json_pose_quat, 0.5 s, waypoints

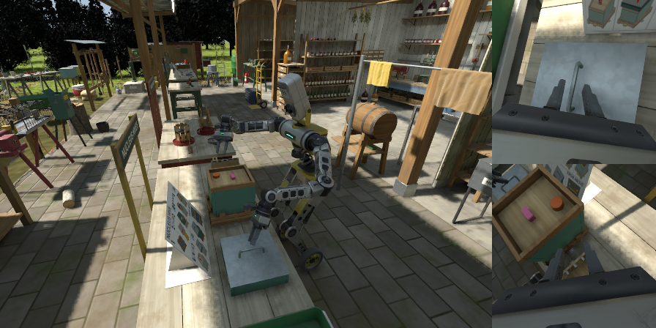R 546 -91 295, 39 46 -80, 76 -65 0, 36. L 617 496 125, 53 28 -80, -15 -90 -42, 33. Base. Camera 950 1200 901, -36 -81 -46, -91 41 -1
{"right": {"position": [0.546, -0.091, 0.295], "rotation": [0.134, -0.861, -0.397, -0.287], "gripper": 0.036}, "left": {"position": [0.617, 0.496, 0.125], "rotation": [0.187, -0.939, 0.132, -0.257], "gripper": 0.033}, "base": [0.000, 0.000, 0.000]}

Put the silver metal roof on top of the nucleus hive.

{"right": {"rotation": [0.133, -0.861, -0.399, -0.286]}, "left": {"position": [0.627, 0.512, 0.088], "rotation": [0.189, -0.937, 0.133, -0.260]}}
